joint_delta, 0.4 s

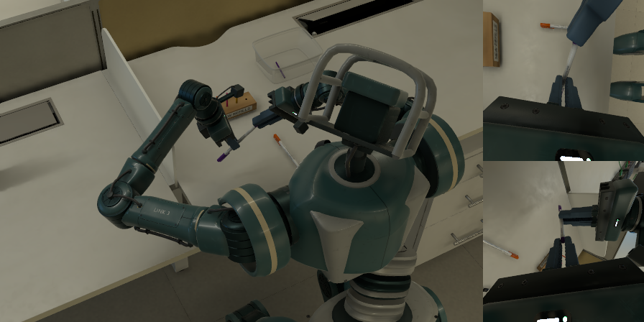R joints 51 29 -45 133 -126 85 -83, 402 -3 163, 44 61 -66, 13 69 72, 8. L joints 69 37 -60 108 93 -90 147, 414 64 111, -9 -42 -90, -98 18 1, 8. Torso joints 247. Base. Camera -682 635 1466, 58 -31 -76, -47 -88 0

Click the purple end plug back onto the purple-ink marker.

R497495492495490495500492 L498496504496507504501493 B500500500
